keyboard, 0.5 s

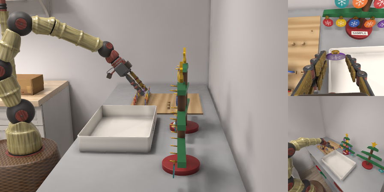R -24 412 1630, 63 78 -6, -11 1 -99, 47. Base. Camera 1410, -1 26 97, 100 3 0

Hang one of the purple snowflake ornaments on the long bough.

> d3 f7 s118 j2 x4
